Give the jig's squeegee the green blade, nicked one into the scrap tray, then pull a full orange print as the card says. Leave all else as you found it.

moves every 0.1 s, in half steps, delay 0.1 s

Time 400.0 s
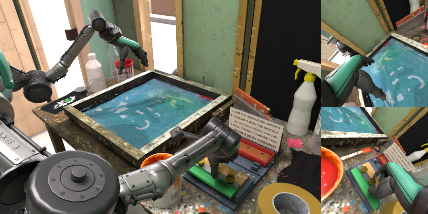C531 R535631377500600500525500597018t515523624i515570625m506543574r490540566l479540559e475559295 L470592481500600500420500441096t515512623i521394624m504394625r487393622l472396602e383594455

R499500504502396499500e532528582
R499500504502388499500
R499498504501394498500
R497498503500432500500
R498498499498474499500
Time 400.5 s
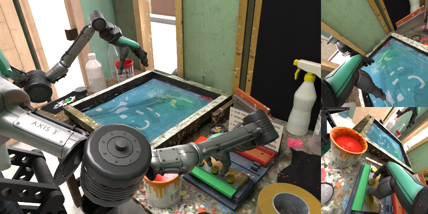C531 R535631378500600501440499580018t515524624i515570625m506543574r490540566l478539560e482565317 L470592481499600500420500441096t515512623i521394624m504394625r487393622l472396602e383594455

hold
hold
hold
Ri500501500
Rt500505500i500497500
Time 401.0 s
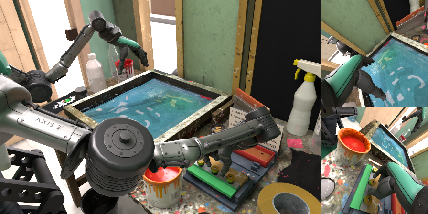C531 R534631378500600500437500577018t515524624i515570625m506543574r490540566l478539560e483565321 L470592481499600500420500441096t515512623i521394624m504394625r487393622l472396602e383594455

hold
hold
Rt500504500i500496500
hold
Rt500503500i500496500
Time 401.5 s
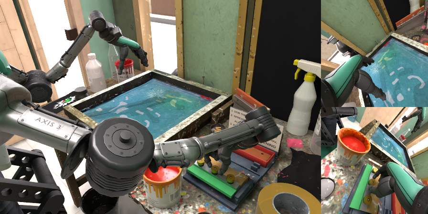C531 R534631378500600500437500577011t515529624i515566625m506543574r490540566l478539560e483565321 L470592481499600500420500441096t515512623i521394624m504394625r487393622l472396602e383594455

Rt500501500i499500500
Rt500506498i500495498m500500499r500500499l501500499
Rt500509497i501492498m500500497r500500497l501500497
Rt500507498i501494499
R500500500500530500500t501507498i501494499m500500497r500500497l501500497
R500500500500576500500m500500497r500500497l501501497e478496412
R499500496499604502500t501508498m500500497
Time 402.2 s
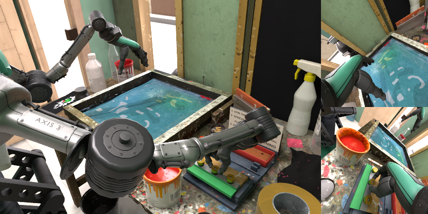C531 R535631378500600500442500582008t515530624i516563625m506544571r490540563l479539557e483565319 L470592481499600500420499441096t515512623i521394624m504394625r487393622l472396602e383594455

R497498495499610502500t502510498i501492498m500500497r500500497l500500498
R499498498499602502500t503512497i502490497m500500497r500501497l500500498
R498498499500588500500t503512497i502487496m500500497l500500498
R498498501500576500500t503514496i502486495m500500497r500501498l500501498
R496498501500572500500t504515495i502486495m500500497r500501498
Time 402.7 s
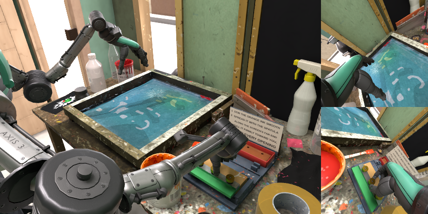C531 R535631377500600499527501596006t514532624i516563625m507544566r490541559l479540553e475559296 L470592481499600500420499441096t515512623i521394624m504394625r487393622l472396602e383594455

R496498499500572500500m500501498l500501499
R496498501500574500500r500501499l500501499
R498498501498576499500
R498498501498586499500
R498498501498598499500r499501499l500501500
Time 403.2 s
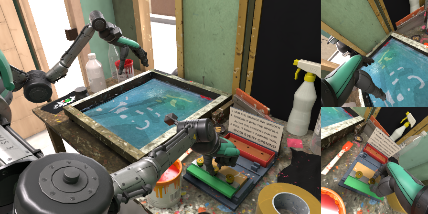C531 R534631377499600500580500560006t514533624i516563625m507545563r490542557l478541551e473558292 L470592481499600500420499441096t515512623i521394624m504394625r487393622l472396602e383594455

R499498502498610499500
R499498504498616499500
R499498504498618499500
R499498502498618501500
R501498502498618501500
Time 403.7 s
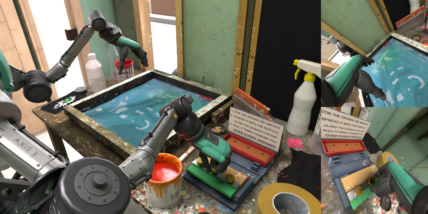C531 R534631377500600502595501468006t514532624i516563625m507545563r489543556l478542551e475572307 L470592481499600500420500441096t515512623i521394624m504394625r487393622l472396602e383594455

R501498502496618501500t505515495i501487496e508532619
R499498504496586501500
R499496502496540501500
hold
hold
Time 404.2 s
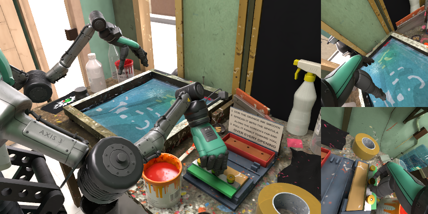C531 R533631378500600501543500410006t515532624i515563625m507545563r489543556l478542551e476579329 L470592481499600500420499441096t515512623i521394624m504394625r487393622l472396602e383594455

R502496501500504500500t504513496i502488496
R502496501500498500500t502506499i501495499
R502496501500458500500t499500500i500501500
R502498499500412500500t500499500i500501500
R503498497501388498500t500498500i500501500e496464393
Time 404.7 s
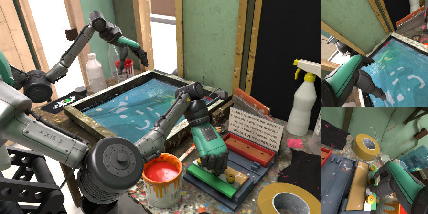C531 R534631378500600501552500414008t516532624i515564625m507545563r489543556l478542551e476579326 L470592481499600500420499441096t515512623i521394624m504394625r487393622l472396602e383594455

R501498496501384498500t500498500i500501500
R501500498500384500500t500497500i500503500
R500500500500384500500i500502500
R500500500502384499500t500497500m500499503r500499502l500499501
R501500498502386501500t500497500i500501500m500500506r501497503l501498505
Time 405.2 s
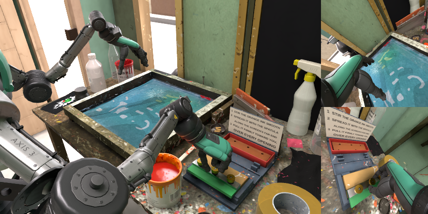C531 R534631378500600500600500500013t515528624i515567625m507545563r489543556l478542551e474568301 L470592481499600500420499441096t515512623i521394624m504394625r487393622l472396602e383594455

R502498499502400501500i500502500m500499507r500498506l500499503e500446465
R504498499502418499500m500500502r500500504
R504498499502426499500m500500502r500501503l500500502
R504500499502428501500t500499500m500500502r500501503
R504498499502428499500m500499504r500500502
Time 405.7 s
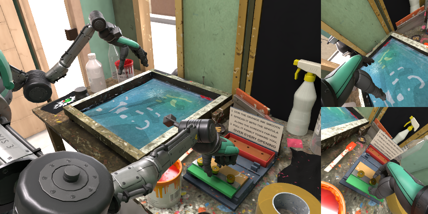C531 R534631378500600499566501575017t515525624i515569625m507544569r490541562l478541555e474557292 L470592481499600500420499441096t515512623i521394624m504394625r487393622l472396602e383594455

R502500501502428499500r500500502l500500502
R501500502502420501500m499500502r500500502
R501500504502408501500m499501502
R499500504502398499500r500499501l501500501
R499498504503390497500e537520601
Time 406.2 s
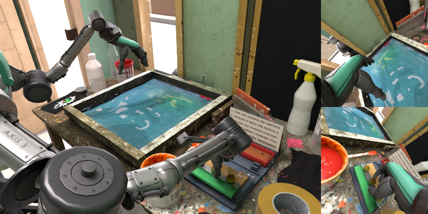C531 R535631377500600499502501600017t515524624i515570625m506543573r490541565l478540558e477562301 L470592481500600500420500441096t515512623i521394624m504394625r487393622l472396602e383594455

R499500502502384499500
R499500502501382498500l500499501
R498498501499400498500
R498496501498444499500
hold
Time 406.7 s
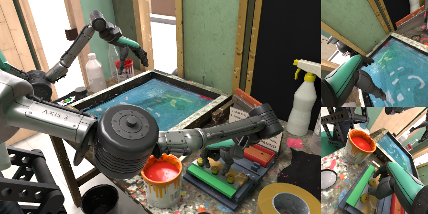C531 R534631378500600502418499558018t515524624i515570625m506543574r490540566l478540559e485563332 L470592481499600500420499441096t515512623i521394624m504394625r487393622l472396602e383594455

R501500496
hold
hold
Rt500504500i500496500
hold
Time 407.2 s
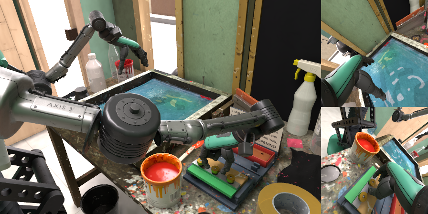C531 R534631378500600501414499551018t515524624i515570625m506543574r490540566l478539559e486562336 L470592481499600500420500441096t515512623i521394624m504394625r487393622l472396602e383594455

Ri500496500
Rt500503500i500496500
Rt500503500i500496500
Rt500503500
Ri500497499m500500499l501500500
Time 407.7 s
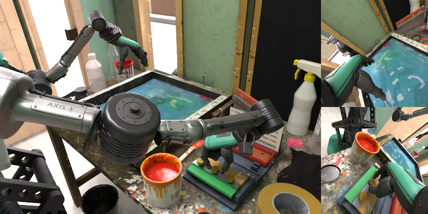C531 R534631378500600500414500551010t515529624i516564625m506544574r490540566l478539559e486562336 L470592481499600500420500441096t515512623i521394624m504394625r487393622l472396602e383594455

Rt501508497i501492497m500500497r500501498l501500498
Rt501515495i502486495r500500497
Rt501515495i502486495m500500497r500500497l501500497
R500500500500516500500t501515496m500500497r500500497e498498470
R500500500498558499500i502486496m500500497r500500497l501500498
R501500498500596500500m500500497r500500497l500500498
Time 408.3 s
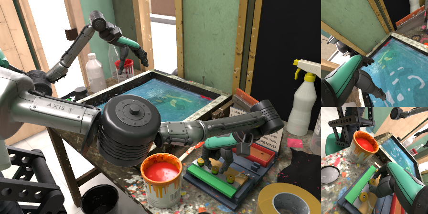C531 R535631378500600500419500559007t515531624i516562624m506544570r490540562l479539556e486562334 L470592481499600500420499441096t515512623i521394624m504394625r487393622l472396602e383594455

R499498496499614502500m500500497r500500497l500500498
R499498496501614502500e463484372
R501498498501608502500i502485495m500500497r500501497l500501498
R501500498500602500500
R499498498500590500500t503514496m500500497l500501498
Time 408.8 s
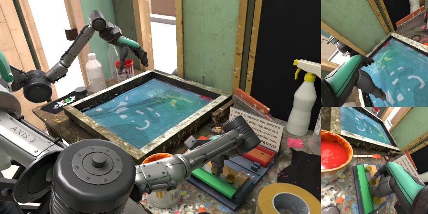C531 R535631378500600500502501600007t514531624i515562625m506544566r490540558l479540553e479561303 L470592481499600500420499441096t515512623i521394624m504394625r487393622l472396602e383594455

R499498498500578500500
R499498498500572500500i502486495m500501498r500501499l500501499
R498498499500572500500
R498498499500572500500
R498498499498572499500t504514496r499502499
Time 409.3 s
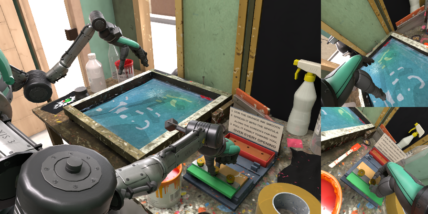C531 R534631377500600501566500576007t514531624i515562625m506545563r490541556l478542551e475555293 L470592481499600500420499441096t515512623i521394624m504394625r487393622l472396602e383594455

R498500499498582501500
R498498499498600501500
R498498499498612499500
R498498499498616499500
R498498499498618501500
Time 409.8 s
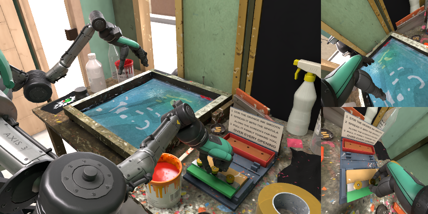C531 R534631378500600501600500502007t515531624i515562625m506545563r490543556l478542551e475562298 L470592481499600500420499441096t515512623i521394624m504394625r487393622l472396602e383594455

R500498500498618501500
R499498502495616503500
R498498501495616503500
R495498503497592503500e506520592
R496498501498548501500
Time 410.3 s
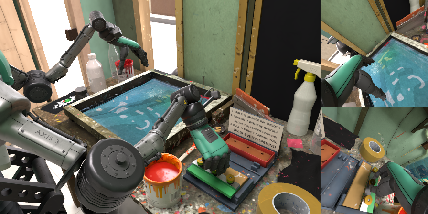C531 R534631378501600501553501416007t514531624i515562625m506545563r490543556l478542551e478576323 L470592481499600500420500441096t515512623i521394624m504394625r487393622l472396602e383594455

hold
hold
hold
R498498499499504502500t502508498i501493498
R498496499499500502500t499500500i500499500
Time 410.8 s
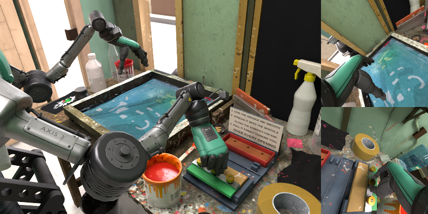C531 R534631378501600500543500410007t514531624i515562625m506545563r490543556l478542551e478577328 L470592481499600500420500441096t515512623i521394624m504394625r487393622l472396602e383594455

R500496500500466500500t500499500i500501500
R501498498501426498500t501499500i500501500
R499498498501406498500t501498500i500502500
R499500498502402501500t500498500i500503500e494462407
R501500498502400501500t500495500i500505500m500499504r500498504l500499503
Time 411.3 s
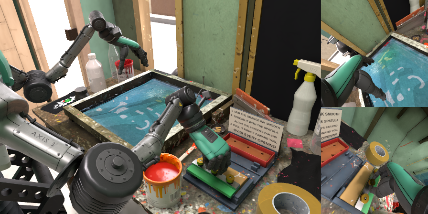C531 R534630378500600500581500442012t514528624i515565625m506545563r490543556l478542551e478574317 L470592481500600500420500441096t515512623i521394624m504394625r487393622l472396602e383594455

R501500498502406499500t500496500m500499506r500499504
R499500498501440498500m500500506r500498507l501498506
R500498500t501499500m500500504
R500500500502496501500r500500503l500500503
Rm500500502r500500502l500500502
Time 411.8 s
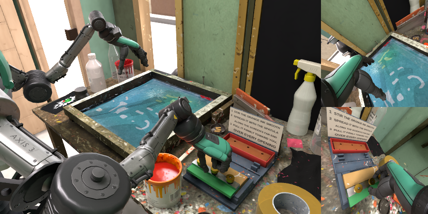C531 R534631378500600500600500492018t515524624i515570625m506544569r490541563l479539557e476566302 L470592481499600500420499441096t515512623i521394624m504394625r487393622l472396602e383594455

Rm500500502r500500502
R500498500t500503500i500498500m500500504r500499502l501499502
Rt500505500i500496500
Rt500505500r500500501
Rt500504500i500496500m500500501
Rt500504500i500496500
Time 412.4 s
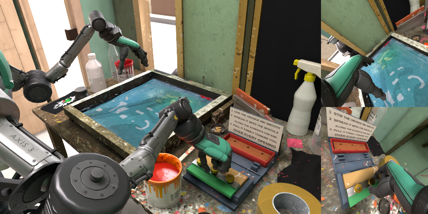C531 R534631377500600501600500492012t515528624i516567625m506544574r490540566l479539560e476566302 L470592481499600500420500441096t515512623i521394624m504394625r487393622l472396602e383594455

Rt500501500i500499500
Rt500507498i500494498m500500499r500500499l500501499
Rt501513496i502488496m500500497r500500497l501500497
R500500500500506500500t501516495i502485495l501500497
R500500500500538500500m500500497r500500497l501500497
R499498502499574502500t501515495i502485495m500500497r500500497l501500497
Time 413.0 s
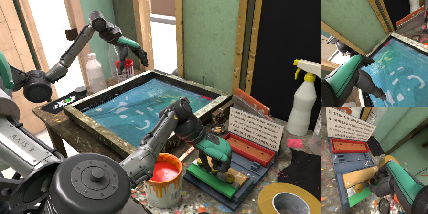C531 R534631377500600501600500490007t515531624i516563625m506544572r490540564l479539557e476566302 L470592481499600500420500441096t515512623i521394624m504394625r487393622l472396602e383594455

R499498502498594501500m500500497e513540583
R498500501498596501500t505515495m500500497r500500497l500500498
R498498501498596501500m500500497l500500498
R498498501498590501500t509516496i502487496m500500497r500501497l500501498
R499498504498558499500
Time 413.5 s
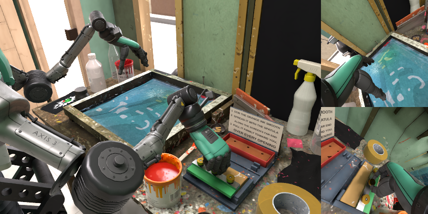C531 R534631377500600501564501424005t511532623i516561624m506544567r490540559l479539554e478575321 L470592481499600500420499441096t515512623i521394624m504394625r487393622l472396602e383594455

Rm500500497r500501498l500501499
R501500502500504500500
hold
R500500500t510513496i500487496m500501499r500501499l500501499
hold
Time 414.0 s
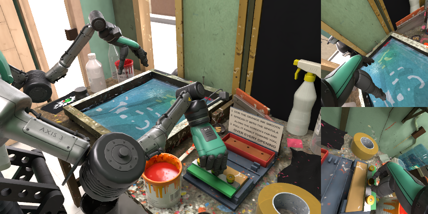C531 R533631377500600500542500409003t511534623i517561625m507544563r490541557l479540552e478577329 L470592481500600500420500441096t515512623i521394624m504394625r487393622l472396602e383594455

hold
Rt510513496i502488496r499501499
hold
hold
R509500505501502498500t506509497i501492497
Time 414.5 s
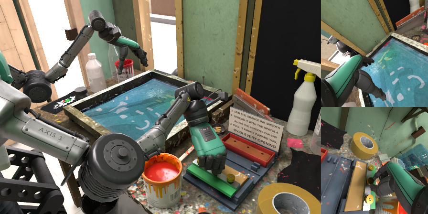C531 R532631377500600500542500409002t514535623i516560624m507545563r490542556l478541551e477577328 L469592481500600500420500441096t515512623i521394624m504394625r487393622l472396602e383594455

R511498505501504498500t502503499i500497499
Rt500499500i500501500
R509500505502492501500t501499500i500501500
R508500502502450499500t502498500i500501500
R506500500502404499500t502498500i500500499
